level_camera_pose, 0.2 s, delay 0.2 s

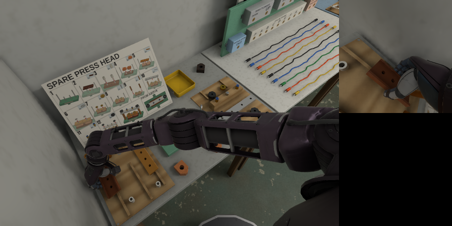R -262 711 227, 22 97 15, -79 26 -55, 47, tips 13 7 105, 18 67 105, 3 67 105, -11 67 102, -23 62 92. Base. Camera 741, -5 81 58, 100 6 0
R434678307522597515421526445047t500500500i500500500m500500500r500500500l500500500 B500500500

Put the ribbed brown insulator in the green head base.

R443655313521597508411522460033t500518498i500488498m500494499r500499500
